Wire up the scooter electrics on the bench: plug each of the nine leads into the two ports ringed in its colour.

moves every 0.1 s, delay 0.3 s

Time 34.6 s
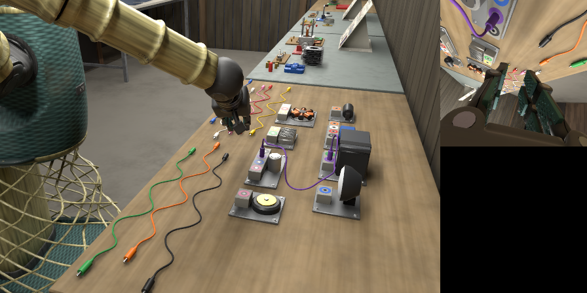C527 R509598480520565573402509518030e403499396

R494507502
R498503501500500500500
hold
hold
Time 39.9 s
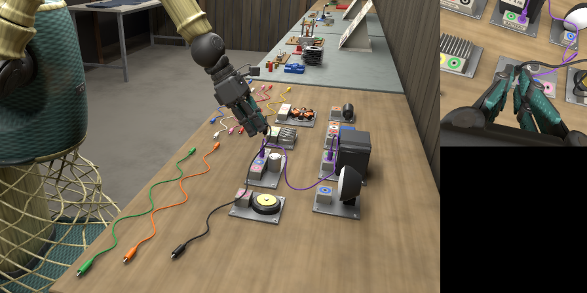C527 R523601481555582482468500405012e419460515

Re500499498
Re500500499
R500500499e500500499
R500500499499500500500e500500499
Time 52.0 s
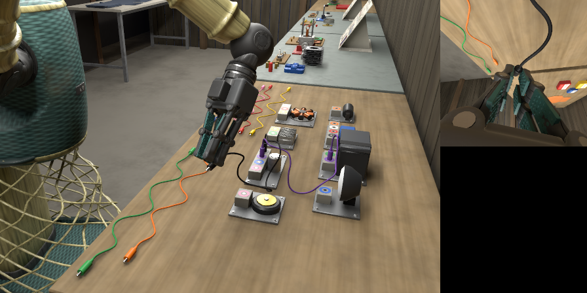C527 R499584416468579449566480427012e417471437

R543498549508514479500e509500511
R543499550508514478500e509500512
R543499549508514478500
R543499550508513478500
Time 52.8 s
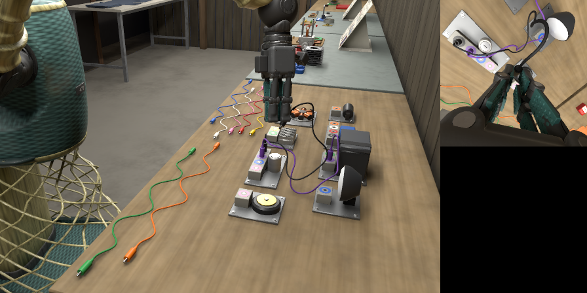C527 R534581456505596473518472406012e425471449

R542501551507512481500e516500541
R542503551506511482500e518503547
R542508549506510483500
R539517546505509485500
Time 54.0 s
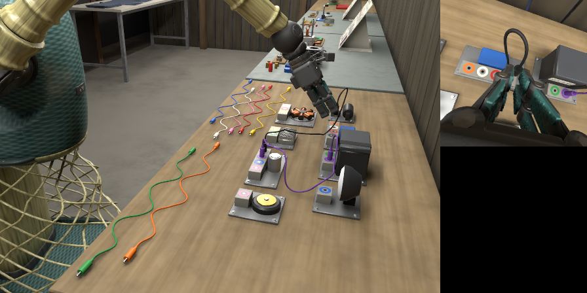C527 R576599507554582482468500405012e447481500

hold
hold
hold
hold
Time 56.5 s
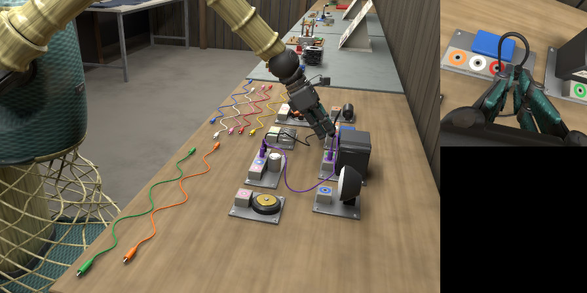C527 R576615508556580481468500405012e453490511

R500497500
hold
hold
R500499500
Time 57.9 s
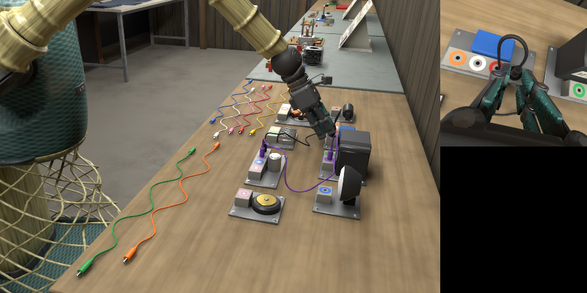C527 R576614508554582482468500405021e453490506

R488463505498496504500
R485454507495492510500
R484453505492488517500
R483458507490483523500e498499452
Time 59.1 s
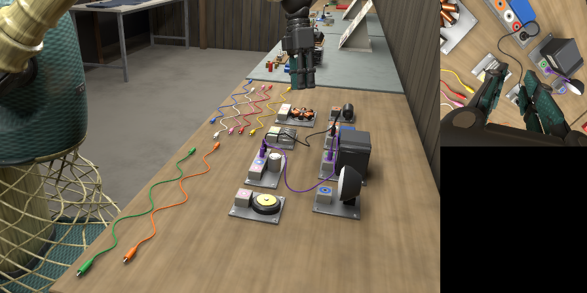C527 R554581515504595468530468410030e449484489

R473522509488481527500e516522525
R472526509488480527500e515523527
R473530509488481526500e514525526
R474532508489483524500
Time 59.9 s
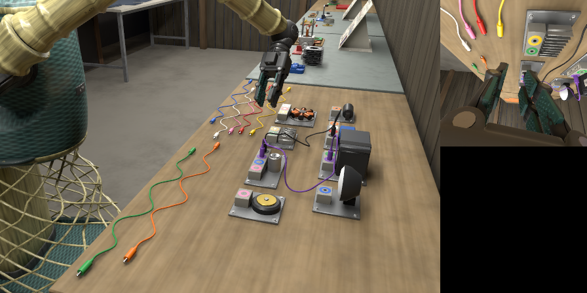C527 R530599522470565430589492455030e460501509

R496506501
hold
hold
hold
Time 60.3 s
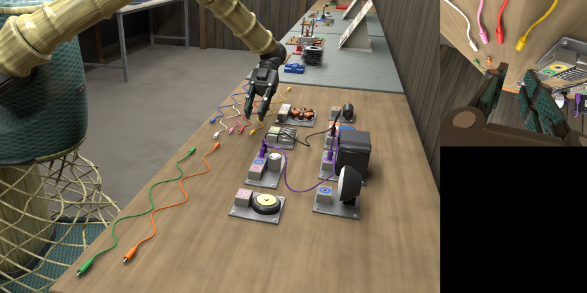C527 R525607524469557424593500463030e462504512

R499508501500503500492e505508498
R498517502500505500500e509515499
R500522501500504500500e508516501
R500520501e507514502
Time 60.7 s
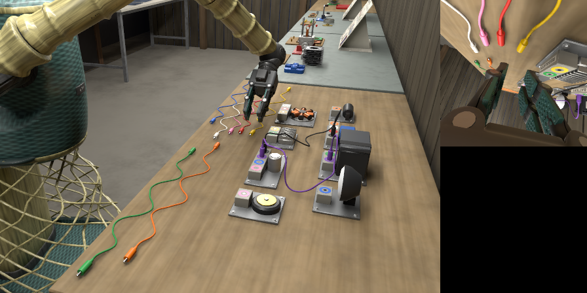C527 R524609524468558425592500461030e462505512

R499515500
R500511500
R500506500
R500503500500500500478
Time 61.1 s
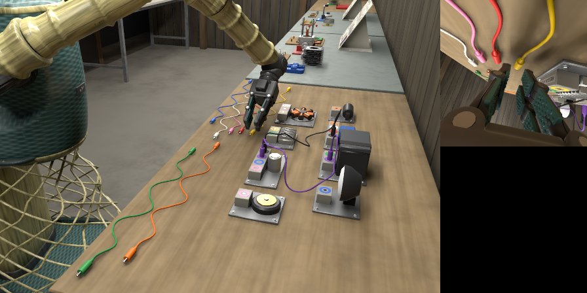C527 R524617525465557426591500458022e465511512

hold
R500501500
hold
hold
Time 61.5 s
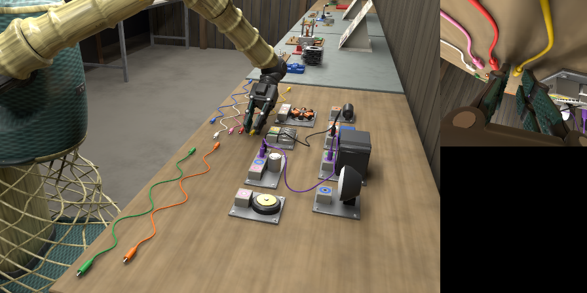C527 R524619525465557426591500458012e466512512

Re504505489
Re508510478
Re509513474
R500501500500500500500e508514474
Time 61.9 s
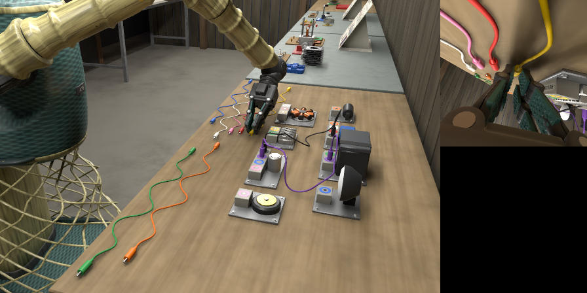C527 R524619525465557426591500458012e466512512

Re508516475
R500496501500500499500e505510480
R501486503501502497500e500498487
R501473507503506493500e493484490
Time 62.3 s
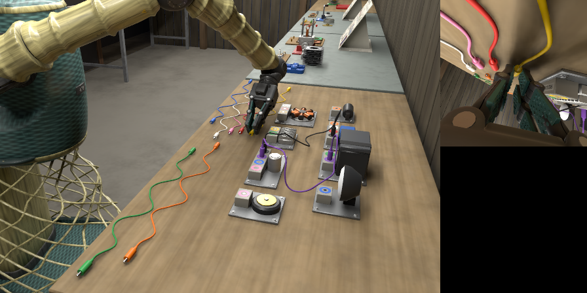C527 R524619525466557426591500458012e469517502

R502463509507511485500e487470485
R504461510510516479500e482463479
R506463509511519475500e480462476
R507468511512520474500e479465475
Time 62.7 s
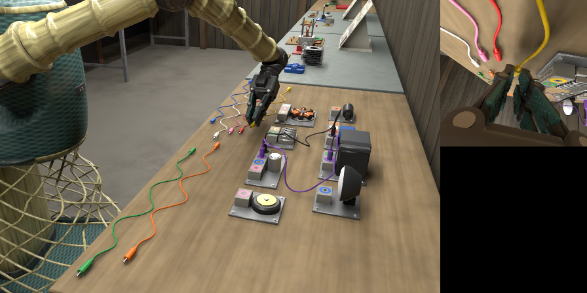C527 R525609527467565432586491450012e468513494

R508472513512520473500e478467476
R510477514512520473500e479470480
R512483515512519473500e480473484
R514488516512519473500e481476488
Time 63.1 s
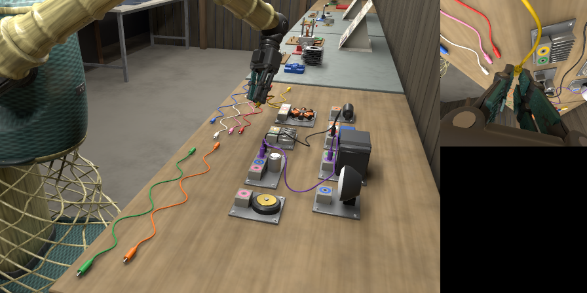C527 R528594532480586453560473425012e459497484

R515493517512520473500e482478493
R516497518512520473500e483479499
R517502519512519473500e484480508
R518507521511519473500e486481520
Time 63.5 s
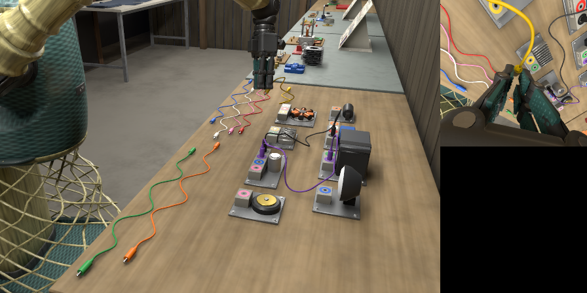C527 R533589538503595469527470409012e452489480

R518513521511518474500e488483532
R516518521510516476500e490486543
R513523518508514480500e493492549
R511523515506510485500e496498545
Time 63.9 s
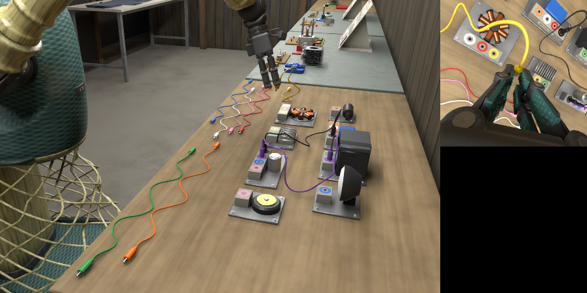C527 R541590547533592480489483402012e446480483

R508518510503505492500e501504529
R504511504
R502505501
hold
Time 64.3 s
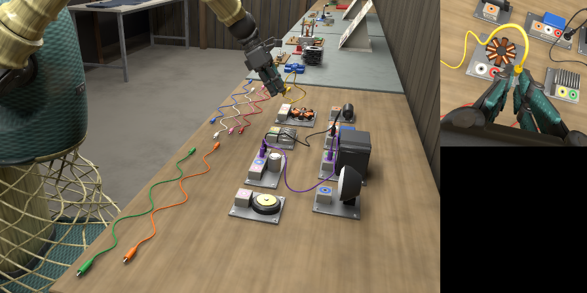C527 R546599555553583482468500405012e443477502

hold
hold
R500507500
R499514502501500499500
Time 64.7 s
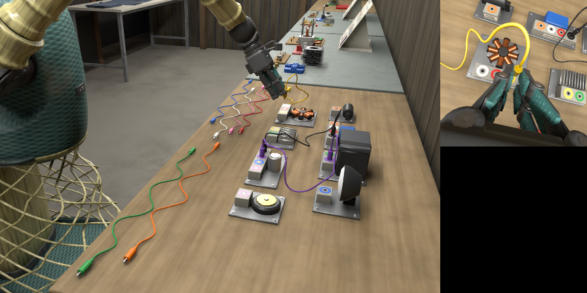C527 R547601555553583482468500405012e444478505

R499519502
R500518501e506508507
R500515500e506507503
R500512500
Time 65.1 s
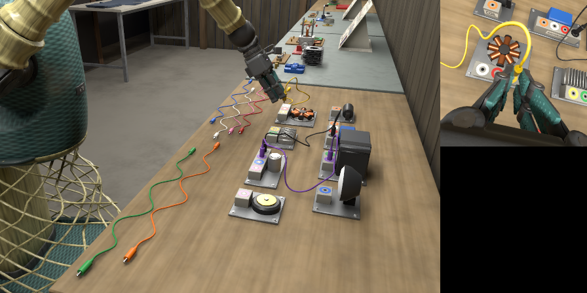C527 R547605556554582483468501405012e444479507

R500509501
R500507500
R500507500
R500506500
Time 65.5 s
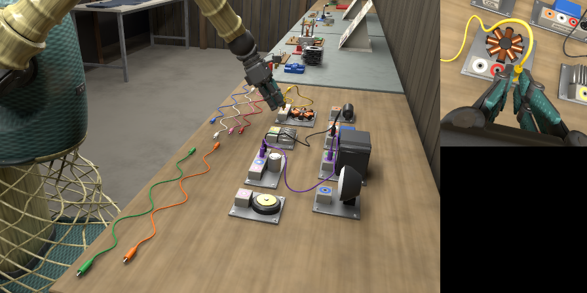C527 R547611556554582483468501405012e447482510

R499507500
R499509500
R500510499
R500511499
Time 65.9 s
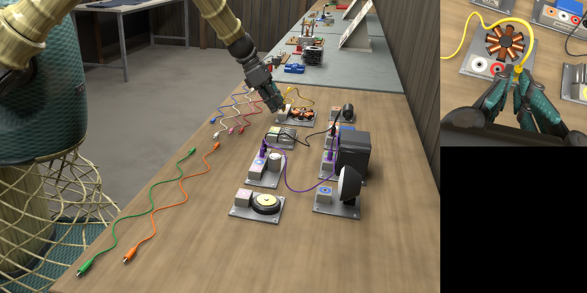C527 R547613556555582482468501405012e447483512

R500513500
R500514500
R500513500
R500510500
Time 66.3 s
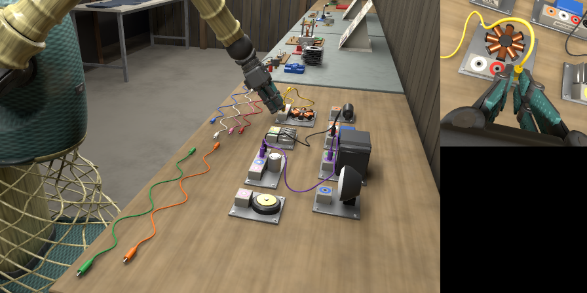C527 R547614556556581482468502405012e446483513

R500506500
R500503500
R500500500e504502487
R500498500
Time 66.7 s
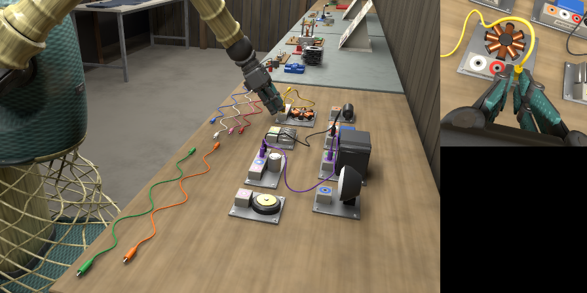C527 R547615556556581482468501405012e447483515

hold
hold
R500498500501500500510
hold
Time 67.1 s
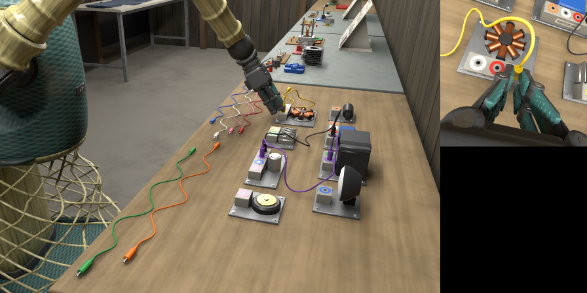C527 R547614556554582483468501405012e447484512

hold
hold
R496495502
R490485503
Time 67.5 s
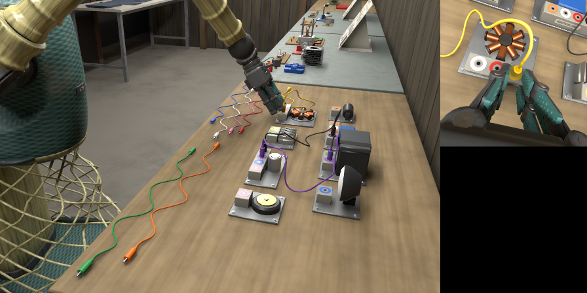C527 R547614556554583483468502405022e448484510

R483472506502502501508
R477461511506505503500e482478479
R479457521512509507500e490485467
R488458533519515511500e503500463
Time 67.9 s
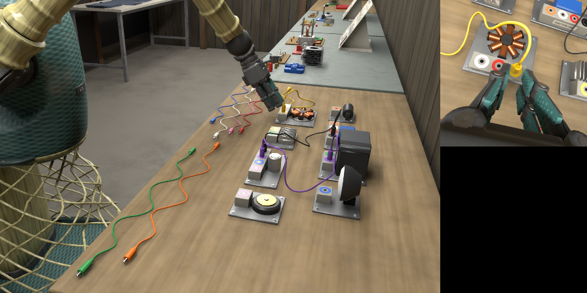C527 R544609557554583483468502405022e445481510

R502470543523519513500e518517469
R515485547525520514500
R523495546527520515500
R525501544527520515500e535545487
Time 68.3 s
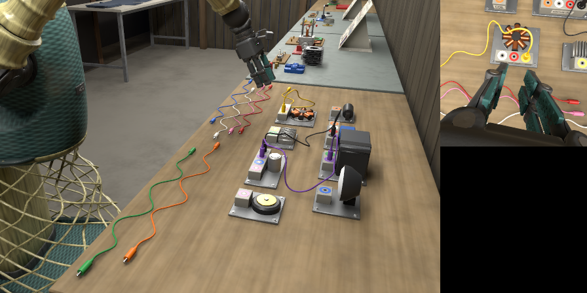C527 R537590570540592496447519417030e444477496

R525502542527520514500e533546489
R525503541527520514500e530546492
R524503541527520514500e527545494
R524505541528521514500e524545496
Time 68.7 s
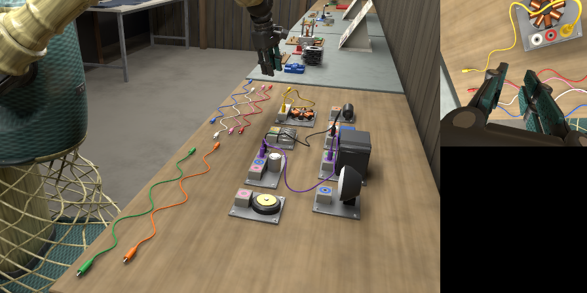C527 R546589587523595520423530443030e454490493

R524508542527521513500e522546499
R524512543527520513500
R524518544526520513500
R525525545525519513500
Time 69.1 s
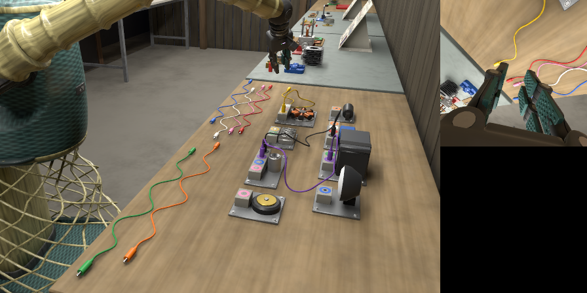C527 R556591605515585550405527482030e466509492

R521527541521516510500
R517527532516512507500
R512521523510508504500
R508515514
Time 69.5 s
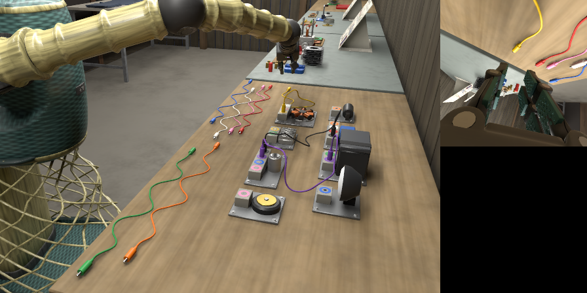C527 R568601626518564575402505519030e476536498

R503508508502501500500
hold
hold
R500500500
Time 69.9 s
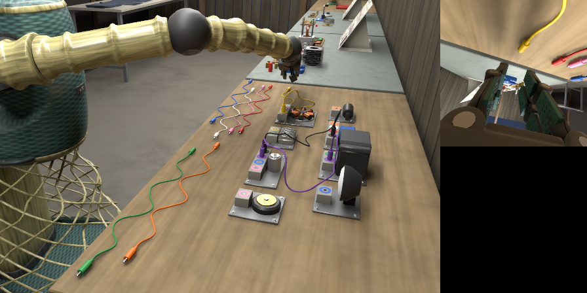C527 R571607633521558579403500526030e477545503

hold
hold
R499510501500508500492e498492499
R497519501500515500500e497482503
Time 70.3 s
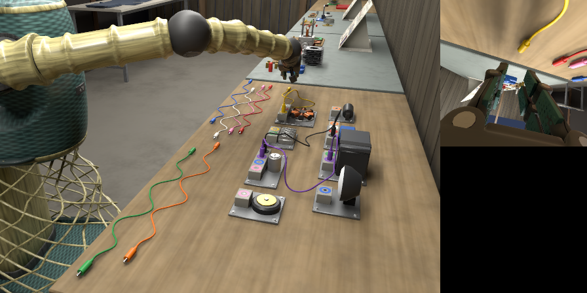C527 R571607633521557579403500526030e478546503

R497522501500511500500
R499520500
R501517499
R500511500
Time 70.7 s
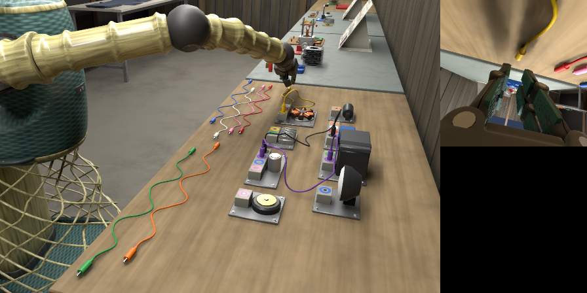C527 R570612634531557576407500538022e477543504

R499505501
R500503500500500499478
hold
hold
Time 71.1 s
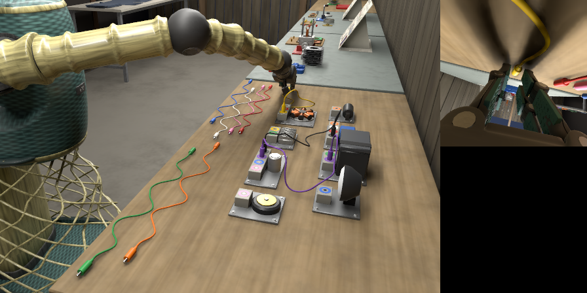C527 R570619633532557576408499539022e477545505

hold
R500500500
R499490497499499500500
R498477494497498499500
R497462490494496498500
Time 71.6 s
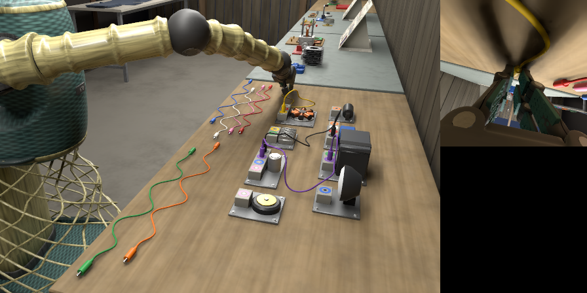C527 R570619633532557576408500539012e477545504

R495453486490493496500e490459496
R494449479486489495500e488458493
R492449471484487494500
R489457460482485492500
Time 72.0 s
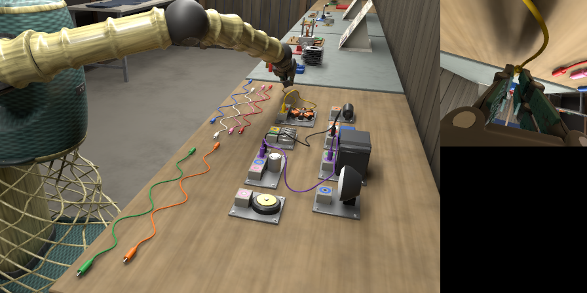C527 R569607630530561573406505535012e474532503

R485469452480483491500
R485481444478482491500e483464477
R483490441476481491500e483467478
R482495440475480490500e481467480
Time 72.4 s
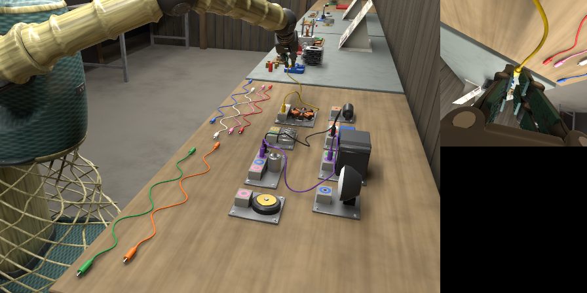C527 R566589619525572564403519516012e470517498

R482496439474480490500e479465483
R481498439473480490500e477466485
R481498440473480489500e475465487
R480499440474480489500
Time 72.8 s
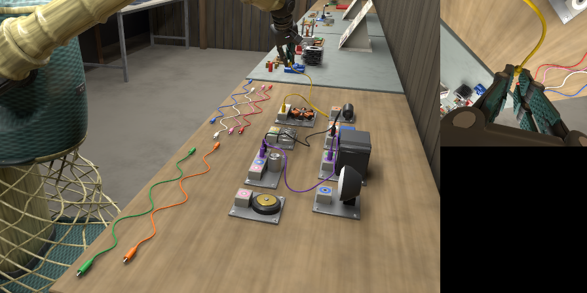C527 R559583594523587544408534480012e462502488

R480498439475480490500
R480499440476481491500e470469489
R480501440476482491500e470471489
R480506440478484491500e471472491
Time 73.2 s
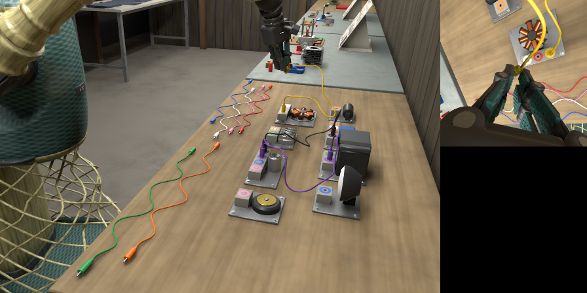C527 R551582567530594516426534442012e451486481

R481511443480485492500e473476495
R483522449483487494500e480482502
R486531457486489495500e489489510
R490534469489492496500e497494517
